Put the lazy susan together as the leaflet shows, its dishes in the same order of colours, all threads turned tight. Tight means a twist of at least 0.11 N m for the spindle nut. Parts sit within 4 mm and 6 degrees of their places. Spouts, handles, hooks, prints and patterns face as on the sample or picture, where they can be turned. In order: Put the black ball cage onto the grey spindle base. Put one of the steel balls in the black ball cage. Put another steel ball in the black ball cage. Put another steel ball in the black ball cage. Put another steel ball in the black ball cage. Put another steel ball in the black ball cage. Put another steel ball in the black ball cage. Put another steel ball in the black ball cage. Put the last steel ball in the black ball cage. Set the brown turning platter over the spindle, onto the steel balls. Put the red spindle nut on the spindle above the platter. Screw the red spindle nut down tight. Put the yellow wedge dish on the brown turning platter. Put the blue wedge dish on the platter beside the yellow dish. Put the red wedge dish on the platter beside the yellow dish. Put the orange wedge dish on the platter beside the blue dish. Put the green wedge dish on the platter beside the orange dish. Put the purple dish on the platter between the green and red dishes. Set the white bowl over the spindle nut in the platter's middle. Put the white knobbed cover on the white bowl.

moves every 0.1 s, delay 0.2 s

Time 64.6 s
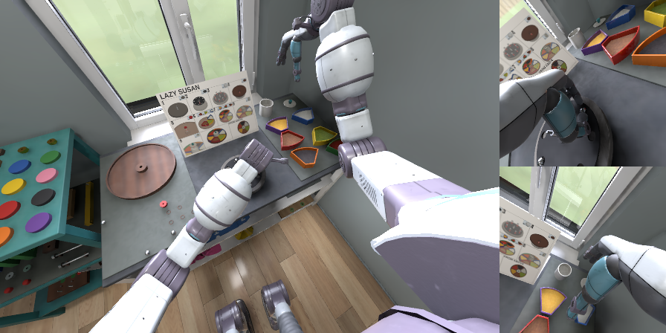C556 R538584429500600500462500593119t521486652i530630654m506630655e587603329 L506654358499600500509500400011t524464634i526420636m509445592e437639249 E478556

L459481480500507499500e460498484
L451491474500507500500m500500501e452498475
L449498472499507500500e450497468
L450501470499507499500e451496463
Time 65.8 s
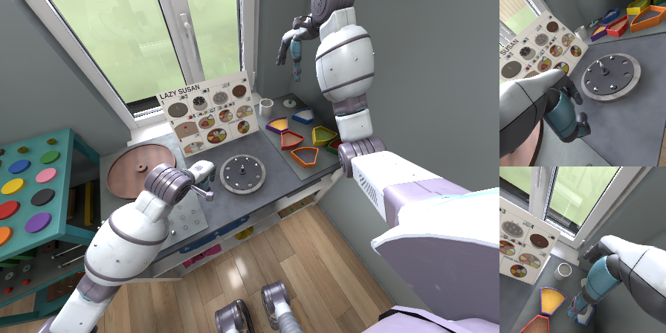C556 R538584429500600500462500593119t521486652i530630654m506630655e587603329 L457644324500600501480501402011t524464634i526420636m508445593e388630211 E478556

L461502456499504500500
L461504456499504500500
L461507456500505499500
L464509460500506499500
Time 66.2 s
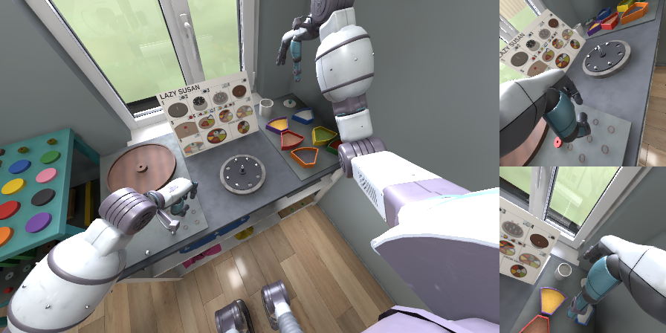C556 R538584429500600500462500593119t521486652i530630654m506630655e587603329 L441645306500600501474501404011t524464634i526420636m508445593e371616188 E478556

L470511466499507500500
L479512476499506500500
L488512487499504500500
L494509495500503500500i500500499
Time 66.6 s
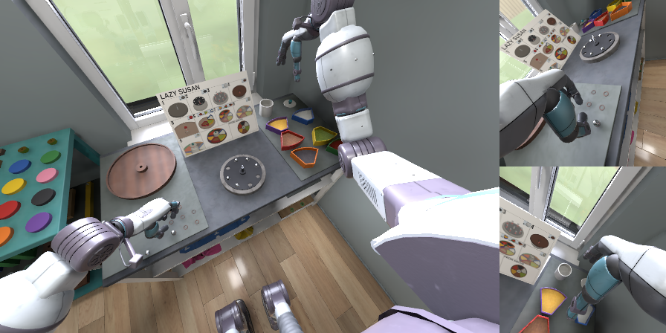C556 R538584429500600500462500593119t521486652i530630654m506630655e587603329 L427649289500600501465501406011t524464634i526420636m508445593e358593167 E478556

L498505499500502500500
L499503499
hold
hold
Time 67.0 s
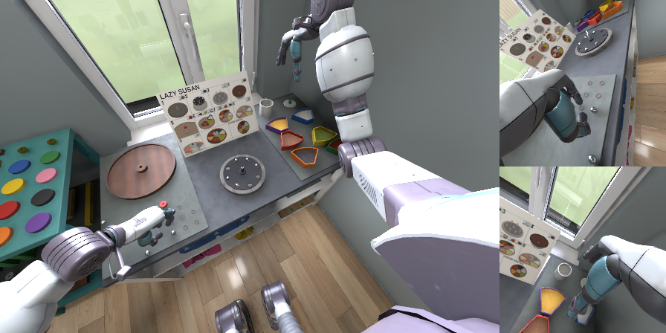C556 R538584429500600500462500593119t521486652i530630654m506630655e587603329 L423652286500600501461501408011t524464634i526420635m508445593e355587163 E478556

hold
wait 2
L505505501
L509511501
L511518501
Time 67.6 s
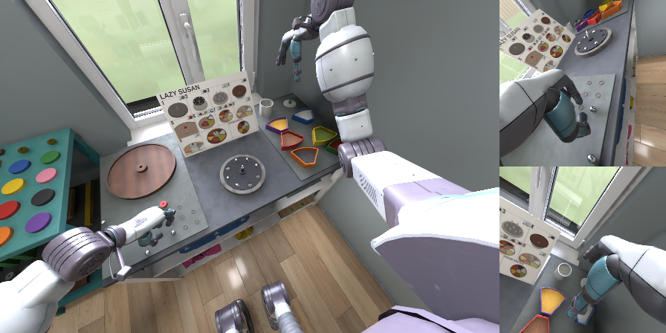C556 R538584429500600500462500593119t521486652i530630654m506630655e587603329 L423653286500600501461501408011t524464634i526420635m508445593e355587163 E478556

L510521500t500498499i500501500
L507519500499500501500t500495500i500505501
L502513500
L500506500i500505500
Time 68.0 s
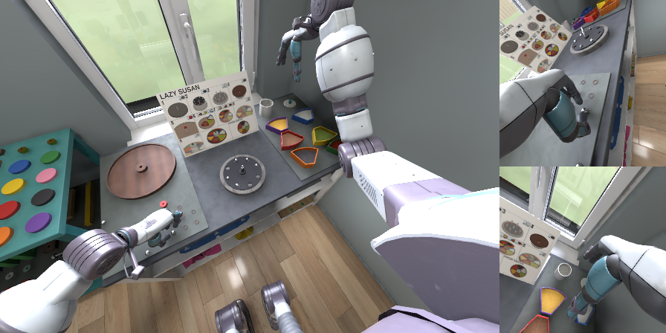C556 R538584429500600500462500593119t521486652i530630654m506630655e587603329 L427660286500600500461500408010t524463633i526420635m508445593e359594163 E478556

Lt501502500i501506500
hold
Lt500502500i500501500
Lt500498499i500500499m500500498
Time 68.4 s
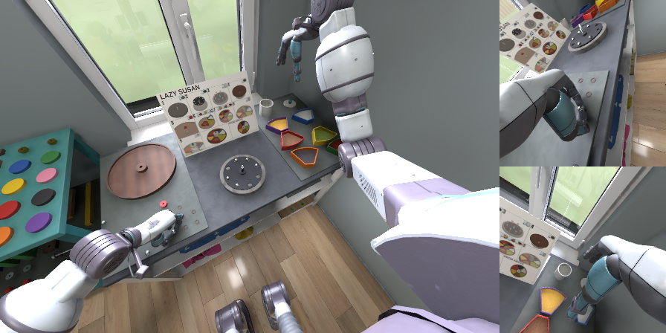C556 R538584429500600500462500593119t521486652i530630654m506630655e587603329 L428662286500600500461500408004t524461633i527427636m508445593e361596164 E478556

Lm500501496
Lt500497500i500501500
L500500500i500502500m500500496
L500499500
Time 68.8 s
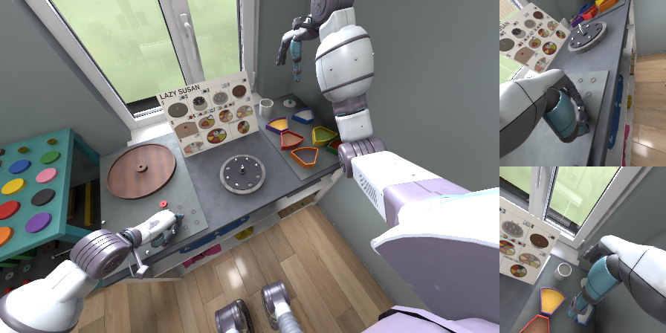C556 R538584429500600500462500593119t521486652i530630654m506630655e587603329 L428662286500600500461500408004t524461632i527427635m508446590e361596164 E478556

Lm500500497
L499499500
L500494500
L502488501
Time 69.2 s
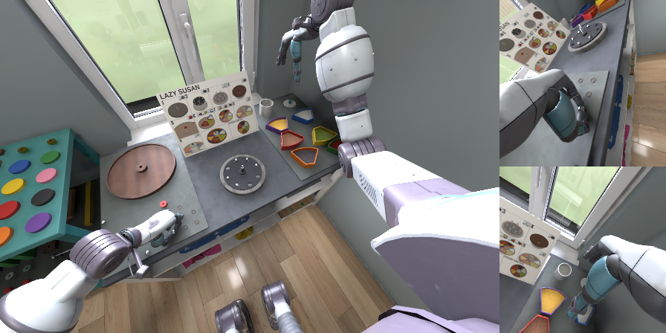C556 R538584429500600500462500593119t521486652i530630654m506630655e587603329 L428662286499600500461499408004t524460633i527428636m508446587e361596164 E478556

L512484508500498500500t500497499i500502499m500500499
L523484516500496499500
L535486524500495500500
L542489529500496500500
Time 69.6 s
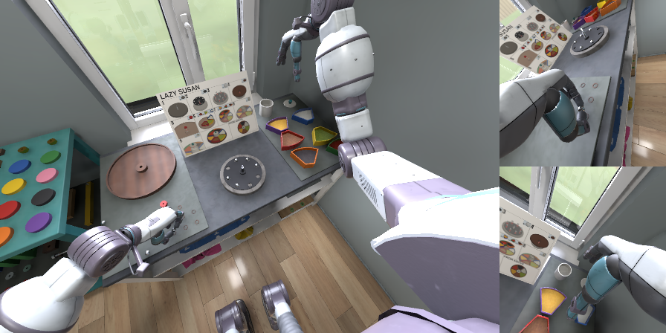C556 R538584429500600500462500593119t521486652i530630654m506630655e587603329 L431657288500600500462500407003t524460633i527428636m508446586e361597165 E478556

L546491532500497500500
L546493532500498500500
L547494532500498500500
L547496532501498501500
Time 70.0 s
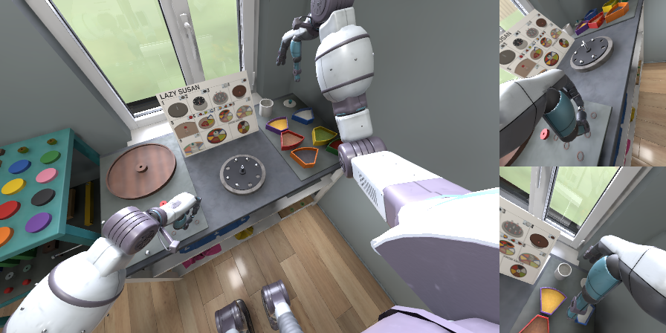C556 R538584429500600500462500593119t521486652i530630654m506630655e587602329 L448653300500600499468499405003t524460633i527428636m508446585e373617180 E478556

L547497532501498501500
L547497531500498500500e540525547
L547497531500498500500
L546498532501498500500
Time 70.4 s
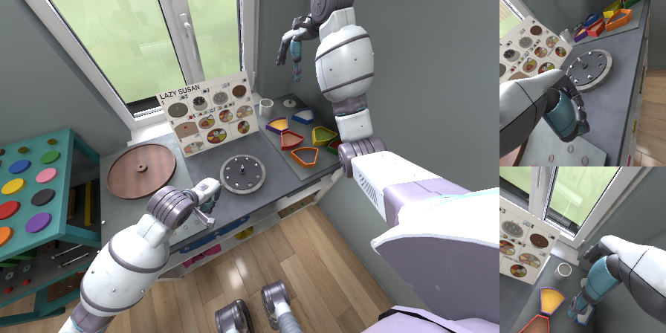C556 R538584429500600500462500593119t521486652i530630654m506630655e587602329 L467651313500600500470500404003t524460633i527427636m508446585e391633200 E478556

L546498531501498500500
L545499530500497500500
L539501526500497500500
L531503521501497500500
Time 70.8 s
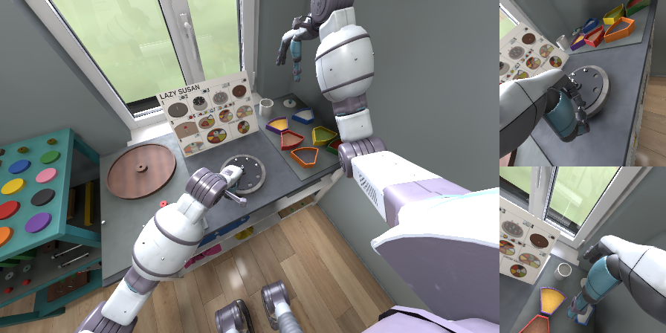C556 R538584429500600500462500593119t521486652i530630654m506630655e587602329 L486650326500600499474499404003t524460633i527427636m508446585e408640219 E478556

L520503514501497500500e517502513
L511503507501498500500
L504503503
L501502501501499499500
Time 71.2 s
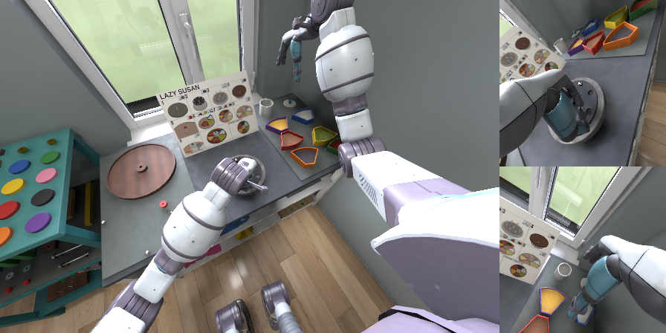C556 R538584429500600500462500593119t521486652i530630654m506630655e587603329 L497651334499600499478499402003t524460633i527427636m508446585e421642230 E478556

hold
L500500500
hold
hold
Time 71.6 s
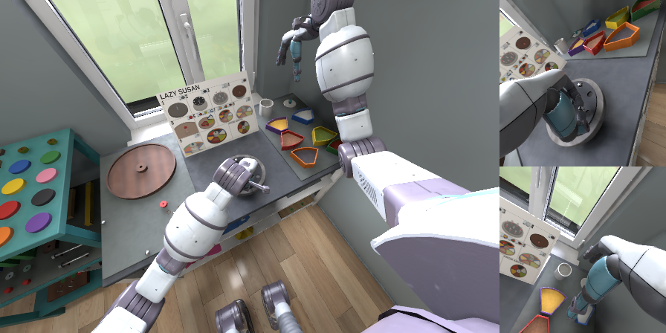C556 R538584429500600500462500593119t521486652i530630654m506630655e587603329 L498652335500600500479500402003t524460633i527427636m508446585e423643230 E478556

hold
L501504498
L502507496
L502509497
L501508499t501498500
L500506500t500499500i500501500
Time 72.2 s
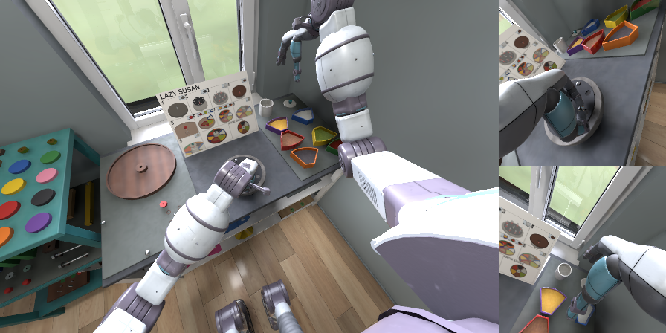C556 R538584429500600500462500593119t521486652i530630654m506630655e587603329 L499654334500600500479500402003t524460633i527428636m508446585e423643229 E478556

L500504500t500501500i500499500
L500502500
Lt500501500i500499500
Lt500501500i500499500
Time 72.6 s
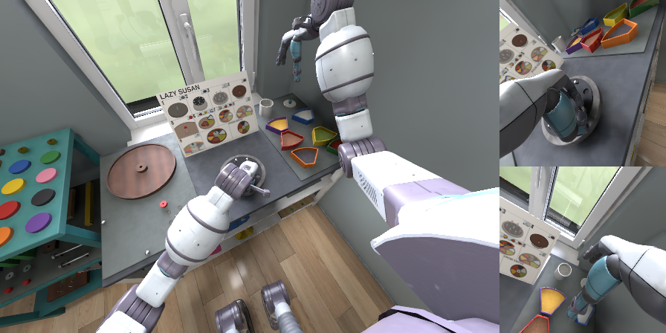C556 R538584429500600500462500593119t521486652i530630654m506630655e587603329 L499656334500600500479500402004t524461633i527427636m508446585e423643227 E478556

Lt500504500i499496500
Li499495500
hold
Lt500500499
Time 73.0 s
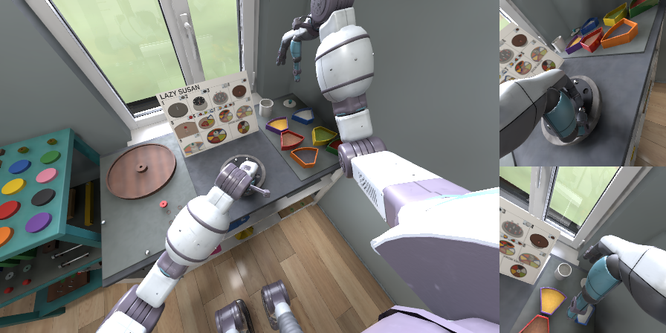C556 R538584429500600500462500593119t521486652i530630654m506630655e587603329 L499656334500600500479500402008t524463633i526424636m508446585e423643227 E478556

L500495500t500499500
L498489499
L490485494500502500500i500499499m500500503
L480485486500503500500m500500505
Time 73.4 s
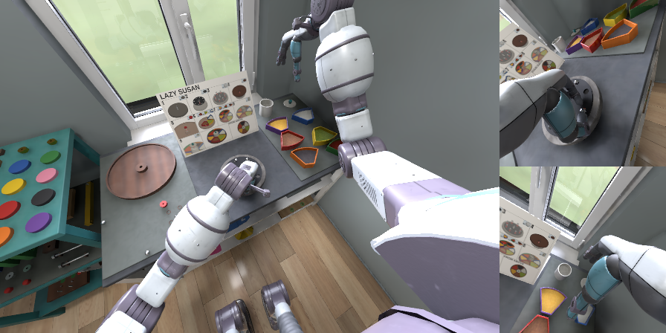C556 R538584429500600500462500593119t521486652i530630654m506630655e587603329 L499655334500600500479500402010t524464633i526421636m508446585e423643228 E478556

L466488478499504500500m500500506
L457492471499503500500
L452495468499503500500m500500503e453488463
L452498466e452484459
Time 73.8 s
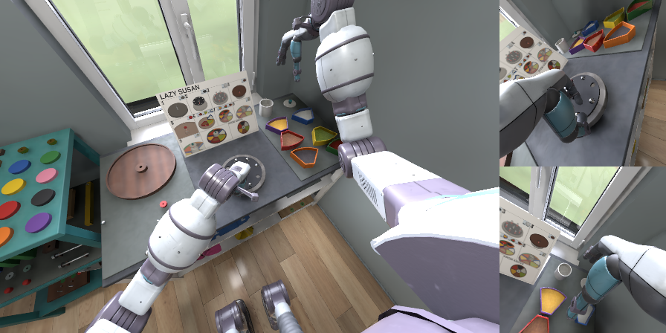C556 R538584429500600500462500593119t521486652i530630654m506630655e587603329 L489649327500600500475500403010t524464633i526420635m508446591e415642224 E478556

L451498467500502500500
L451500467500502500500
L451500467499502500500
L451501467t501500500
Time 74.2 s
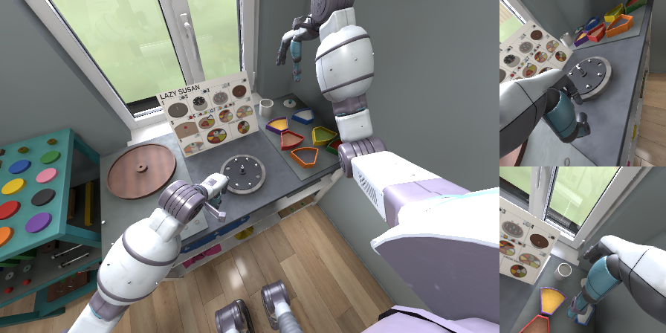C556 R538584429500600500462500593119t521486652i530630654m506630655e587603329 L469648313500600501472501404010t524464633i526420635m508446593e396636207 E478556

L451501467499501500500
L451502467
L451502467500502500500
L451502466
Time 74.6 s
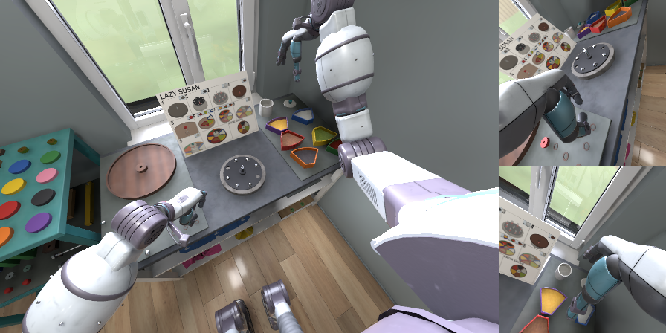C556 R538584429500600500462500593119t521486652i530630654m506630655e587603329 L449648299500600500469500405010t524464633i526420635m508446593e378622186 E478556

L451502467500502500500
L451503467499502500500
L453503469499502500500
L456503470500502500500
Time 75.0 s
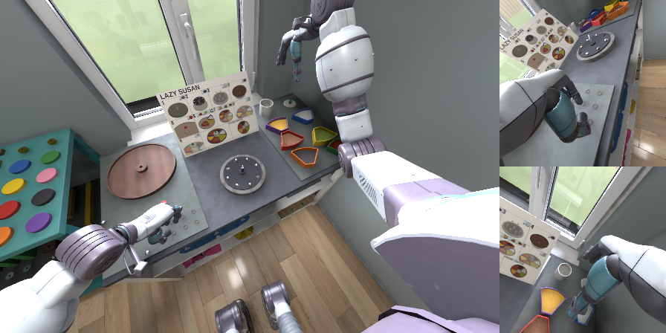C556 R538584429500600500462500593119t521486652i530630654m506630655e587603329 L428649285500600501467500406010t524464633i526420635m508446593e362598165 E478556

L460504473500502500500
L464505475499502500500
L473505482499503501500
L483504489
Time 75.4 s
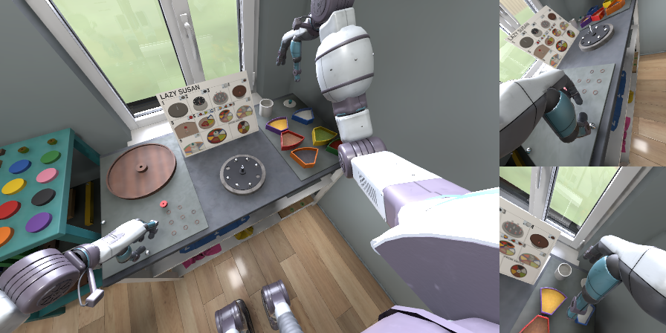C556 R538584429500600500462500593119t521486652i530630654m506630655e587603329 L411651273500600500464500407010t524464633i526420635m508446593e349564155 E478556

L492503495500502500500
L497502498
L499502499
hold
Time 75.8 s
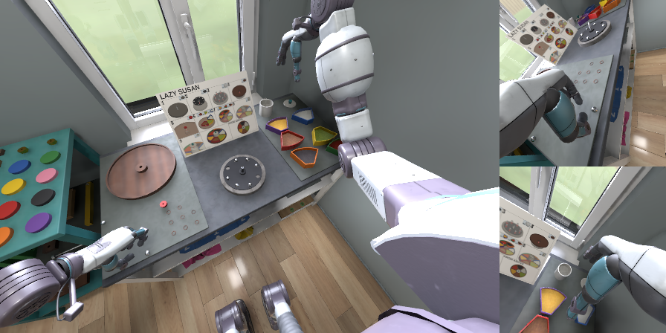C556 R538584429500600500462500593119t521486652i530630654m506630655e587603329 L405652269500600500461500408010t524464633i526420635m508446593e344545157 E478556

hold
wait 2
L505505499
L510511499
L513518499
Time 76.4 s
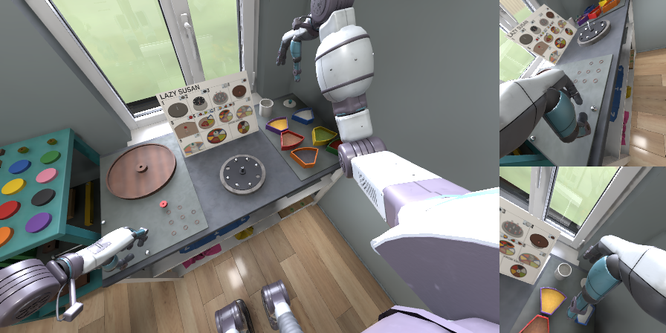C556 R538584429500600500462500593119t521486652i530630654m506630655e587603329 L404653269500600500461500408010t524464633i526420635m508446593e344545157 E478556

L512521499t500499500i500501500
L508518499t500495500i501504500
L503513500
Li501504500
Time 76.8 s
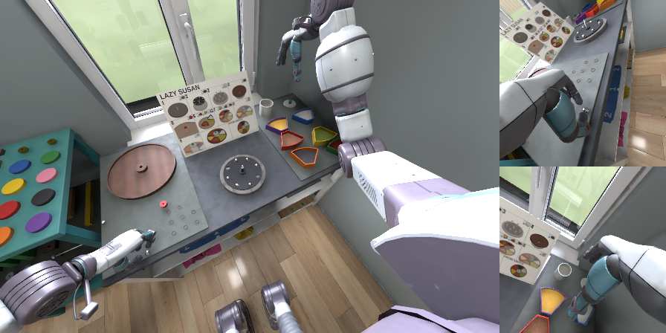C556 R538584429500600500462500593119t521486652i530630654m506630655e587603329 L409659269500600500461500408010t524464633i526420635m508446593e348559153 E478556

L500503500t500498500i500504500
Lt500498500i500504501
Lt500502500i500499501
Lt500500499i500501500m500499499
